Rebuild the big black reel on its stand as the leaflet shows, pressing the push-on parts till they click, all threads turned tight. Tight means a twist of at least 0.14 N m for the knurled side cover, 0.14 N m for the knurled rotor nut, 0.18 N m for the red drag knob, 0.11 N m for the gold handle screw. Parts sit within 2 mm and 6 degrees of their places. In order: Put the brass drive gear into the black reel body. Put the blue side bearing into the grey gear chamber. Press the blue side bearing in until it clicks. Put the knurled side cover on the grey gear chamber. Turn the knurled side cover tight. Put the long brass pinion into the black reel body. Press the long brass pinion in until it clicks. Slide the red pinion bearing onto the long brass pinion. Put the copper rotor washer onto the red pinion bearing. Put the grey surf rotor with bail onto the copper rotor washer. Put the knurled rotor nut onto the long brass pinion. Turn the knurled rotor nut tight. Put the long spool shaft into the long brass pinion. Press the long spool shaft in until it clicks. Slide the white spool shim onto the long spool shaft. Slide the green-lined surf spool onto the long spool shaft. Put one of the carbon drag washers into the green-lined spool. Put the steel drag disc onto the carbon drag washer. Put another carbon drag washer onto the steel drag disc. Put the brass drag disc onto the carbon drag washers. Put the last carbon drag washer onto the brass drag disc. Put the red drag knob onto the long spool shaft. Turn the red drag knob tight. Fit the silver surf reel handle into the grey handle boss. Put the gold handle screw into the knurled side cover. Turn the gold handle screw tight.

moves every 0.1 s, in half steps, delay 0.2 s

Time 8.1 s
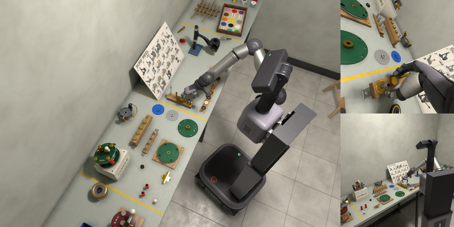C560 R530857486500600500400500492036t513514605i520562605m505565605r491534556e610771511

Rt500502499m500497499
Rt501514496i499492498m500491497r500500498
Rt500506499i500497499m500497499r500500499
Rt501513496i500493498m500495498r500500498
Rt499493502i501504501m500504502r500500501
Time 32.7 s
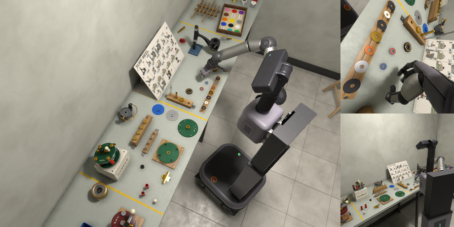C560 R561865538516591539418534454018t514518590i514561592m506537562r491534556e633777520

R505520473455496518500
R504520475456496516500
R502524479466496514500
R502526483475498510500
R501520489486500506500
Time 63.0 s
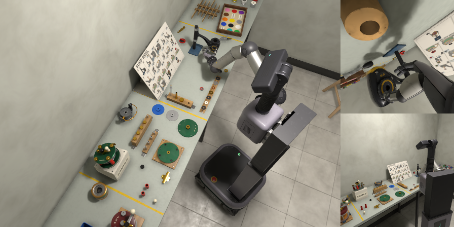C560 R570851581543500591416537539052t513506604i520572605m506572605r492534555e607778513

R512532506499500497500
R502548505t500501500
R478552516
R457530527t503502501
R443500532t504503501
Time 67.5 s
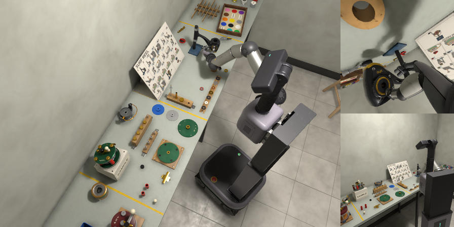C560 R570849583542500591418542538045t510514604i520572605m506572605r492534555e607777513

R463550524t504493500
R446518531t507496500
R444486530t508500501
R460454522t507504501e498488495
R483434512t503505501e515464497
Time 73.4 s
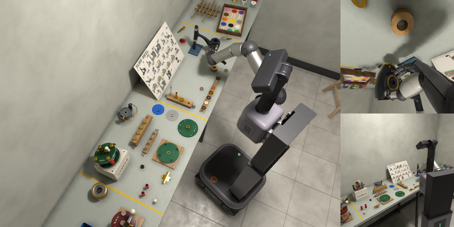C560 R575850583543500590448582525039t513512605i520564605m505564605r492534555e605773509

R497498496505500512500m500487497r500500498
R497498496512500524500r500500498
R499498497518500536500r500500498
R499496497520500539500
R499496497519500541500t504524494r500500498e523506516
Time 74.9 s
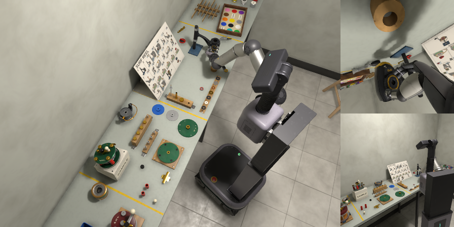C560 R575850583542500591423553536038t512513604i521563605m506564605r492536547e610775513

Rt505519497i499491499m499491498
Rt502506500i500497500m500497500
Rt500499500i500501500m500501500
Rt500498500i500502500m500502500
Rt500497500i500503500m500503500
Rt500497500i500504500m500504500
Rt501495500i499507500m500507500r500499504
Rt501497500m500505500
Rt501499500r500499504
Ri500501500r500499504
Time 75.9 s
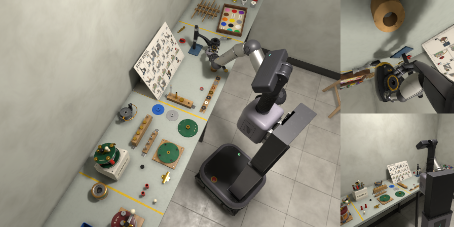C560 R575850583543500590423553536048t512508605i520568605m506569606r492536547e610775513

Rr500499504
Rr500499504
hold
hold
R492496480
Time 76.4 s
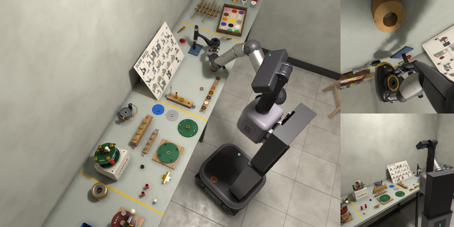C560 R575850583543500590423553536052t513506605i520572605m506572606r492534555e610775513

R482496464501502503500t500504500i500496500m500495500
R466496443496508512500t500512500i500488500m500488500
R454496432494516521500t500512500m500488500
R447494428489522530500t500511500i500489500
R444494429489528535500t500503500m500494500e480502487
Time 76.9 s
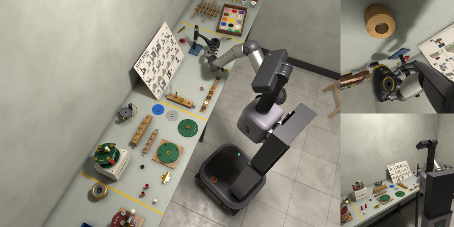C560 R572850578545502590423551537039t513513605i520565606m506565606r492534555e608774512

R445494432487530538500t500503500
R447494433487530538500i500498499m500498499
R447494433487530538500t501510498i499495499m500495498r500500499
R445494432487528538500t500502500i500501500m500500499r500500501
R445494432487530538500i500501500m500501500r500500501
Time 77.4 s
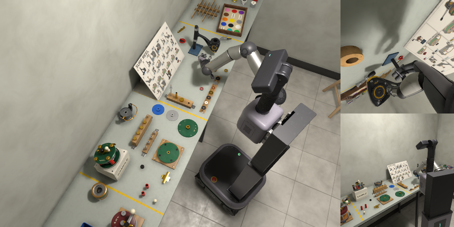C560 R561850564558522579420535549023t513520605i520556605m505557605r492534555e604774509

R446492434489530539500m500502501r500500501e479508489
R449492433489530539500i500501500e478510491
R449494433487528538500r500500499
R449494433487528538500
R449494433487528538500
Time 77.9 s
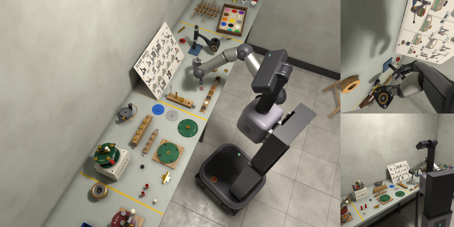C560 R551850550563545563424519563021t513522605i520556605m506557605r492534556e599775506

R449494433487530538500
R449494433486530540500e478512486
R450496434486530540500e480512487
R450494434489530539500e480514487
R452494435489530539500
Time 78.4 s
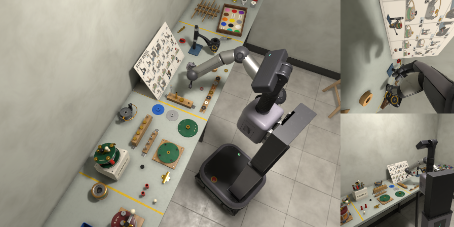C560 R540850536559567545435506576022t513522605i520557605m506557605r492534555e594777503

R450496434487530538500
R451496433487528538500
R451496433487528538500
R453496434487528538500
R452496435486530540500e481510484
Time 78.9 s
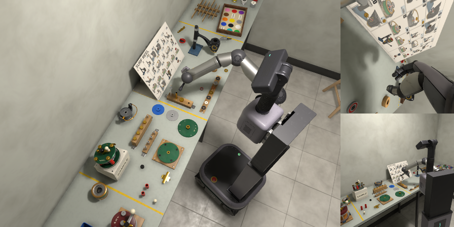C560 R530850523546585527452498588022t513522605i520557605m506557605r492534555e590779500

R453496434486530540500e483510485
R453496434487530538500e480514483
R453496434487530538500
R453496434487530538500
R454498436489528539500
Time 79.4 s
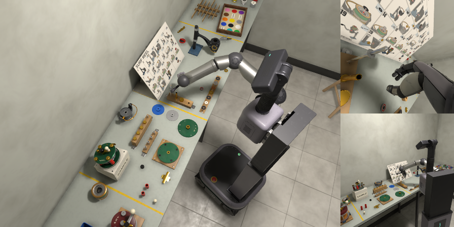C560 R520849509525596511472496596022t513522605i520557605m506557605r492534555e586781496

R458502441489526535500
R468510452491520527500
R479516467493514519500
R491514482497506510500
R497508492
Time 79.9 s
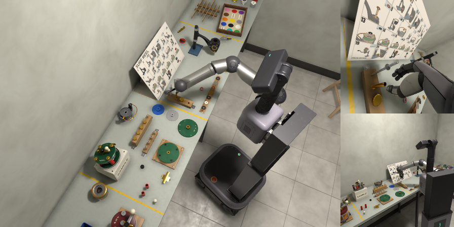C560 R511850497503600501490499600022t513522605i520557605m506557605r492534555e582782491

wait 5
R500498500
R500500500
R500506500
R501516498
R501522498e497516505
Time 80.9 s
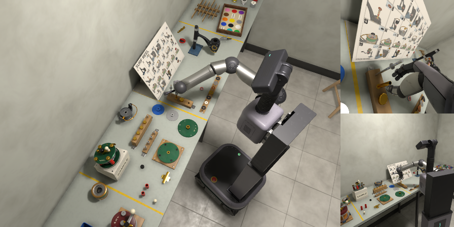C560 R510852496500600500492500600022t513522605i520557605m506557605r492534555e581783490

R501526498
R503526499
R503524499
hold
R501508498
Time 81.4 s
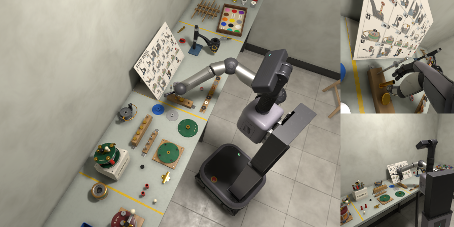C560 R510856496500600500492500600022t513522605i520557605m506557605r492534555e581786491

hold
hold
hold
Rt500506500i500496500m500495500
hold
Ri500496500m500495500
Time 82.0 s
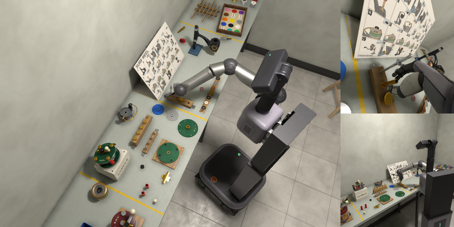C560 R510858496500600500492500600022t513522605i520556605m506557605r492534555e580787491

Rt500505500i500496500m500495500
Rt500505500i500496500m500495500
Rt500505500i500496500m500494500
Rt500501499i500495500m500499499
Rt500500499i500495500m500500499
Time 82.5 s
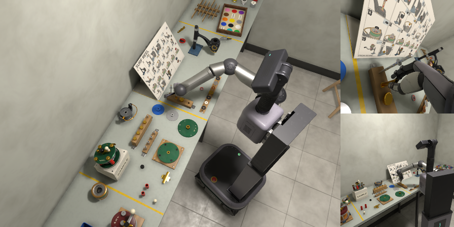C560 R510858496500600500492500600007t513530605i520550605m506549606r492534555e580787491

Ri500495500
Ri500495500
Rt500505499i500499499m499497499
Rt501508498m499496499r500500498
Rt501507498
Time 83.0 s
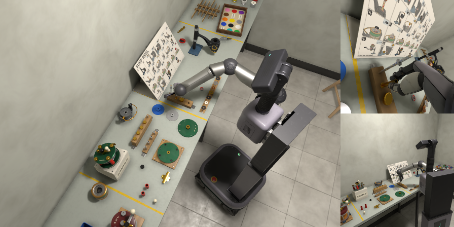C560 R510858496500600500492500600005t513529604i520544606m506549605r492534555e580787491

Ri499500499r500500497
Rt500506498i499498499m500495498
Ri499497499r500500498
Rr500500498
Rt499506498r500500498
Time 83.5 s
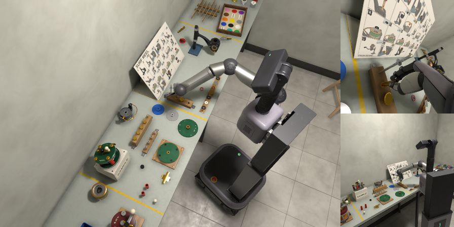C560 R510858496500600500492500600003t514532604i520545605m505549606r492534552e580787491

R501496498
R501484498r500500498
R501470498
R504456502
R511448510500498500500r500501499
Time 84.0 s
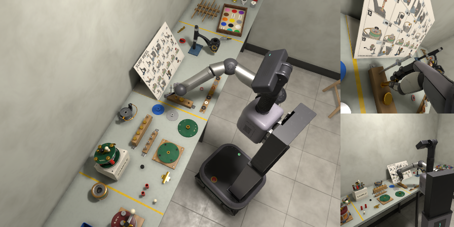C560 R510857496500600500492500600002t513532604i520545605m505549606r492534549e580787491

R528448537500492500500e542462537
R549450567500484500500e564456559
R566454592500478500500e588456578
R575454603500476500500m500495497r500501499e601456578
R579454605500474500500t499507498m500494497e610462576
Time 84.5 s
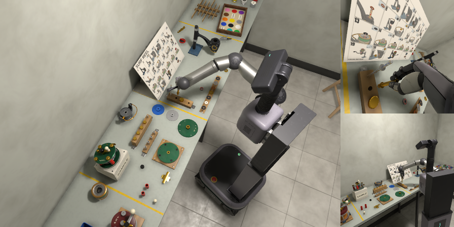C560 R514848502500600500487500599002t513532604i520545605m505549606r492535548e586780495

R580454608500474500500t499509497i499497499e613470569
R580454608500474500500e617478562
R580454608500474500500m500493497e617486553
R580454608500474500500e616494545
R578454607500474500500e612502539
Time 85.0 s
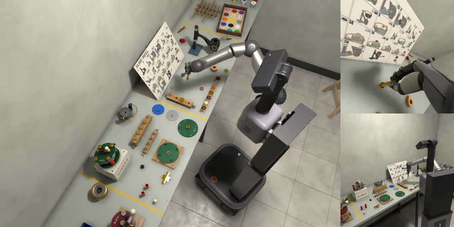C560 R530839524500600500469500595002t513532604i519544605m505548605r492536547e607773510

R578454607501474498500e607508532
R578456607501474498500e602514525
R578454607501474498500e596518519
R577454609500474500500e587522515
R579454610502474501500e577524512
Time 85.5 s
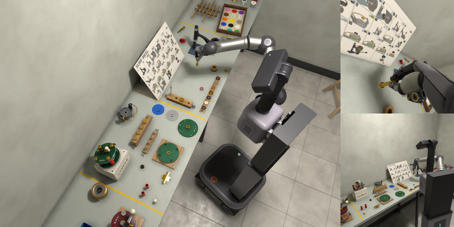C560 R545830546500600500453500588002t513532604i519544605m505548605r492536547e630773518

R577454609502474501500e564526510
R578454607503474499500e552526508
R578454607501474498500e537526507
R580456608501474498500
R578462607500474500500
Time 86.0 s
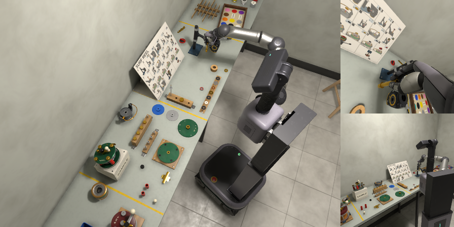C560 R561821569500600500438500578002t513532604i519544605m505548605r492536547e645778521

R571480599502476501500
R562500585502478501500
R541520557
R521532529
R507526508
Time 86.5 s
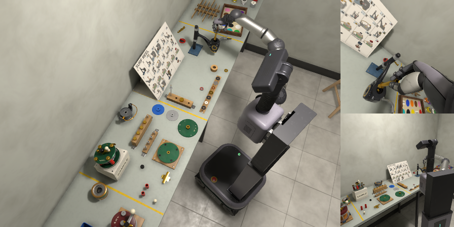C560 R575817589499600500426500567002t513532604i519544605m505549605r492536547e646783523

Rt500506498i500499500m499494497
R500504496
hold
Rm500494497
hold
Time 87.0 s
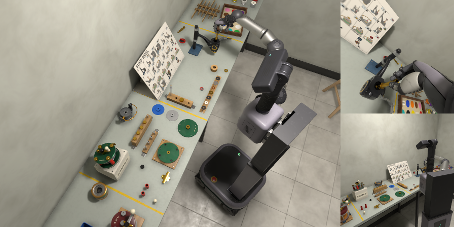C560 R577821592499600500424499565002t513531604i520545605m505548605r492536547e646785524

hold
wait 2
R497506496
R497514496501498503500
R497522496503498504500
R496522498
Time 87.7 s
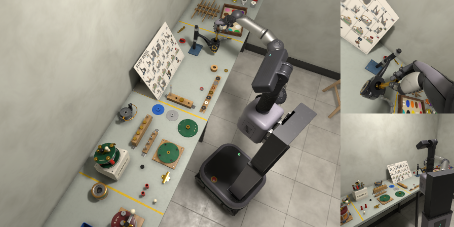C560 R577821592499600500424499565002t513531604i520545605m505548605r492536547e647785524

R497518496503500504500
R497512496
R499510497
R499506497
R499504497
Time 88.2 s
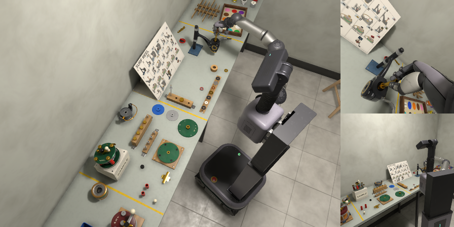C560 R576826591497600502424497565002t513531604i520545605m505548605r492536547e648787524

hold
hold
hold
R501502498t499508497i499498499m500493497
R501508498t500516494i499494497m500490495r500500501
R499512497t501522491i498491496m499487493
